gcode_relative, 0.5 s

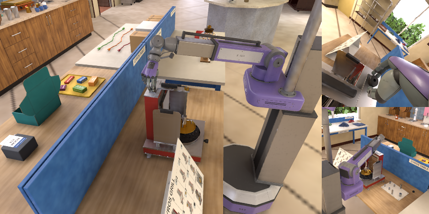R 661 326 417, 1 0 -100, 12 99 0, 34, tips 15 23 122, 24 72 123, 7 72 123, -8 32 78, -18 32 70. Base. Camera 401 1303 1021, 18 -79 -59, -98 -21 -1

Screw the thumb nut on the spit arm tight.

G91 G1 X0.1 Y0.5 Z0.1 A0.1 B0.0 C-1.3 S23.3
M100 (thumb) -0.1 5.3 0.2
M100 (index) 0.0 -7.7 0.6
M100 (middle) 0.0 -6.7 0.0
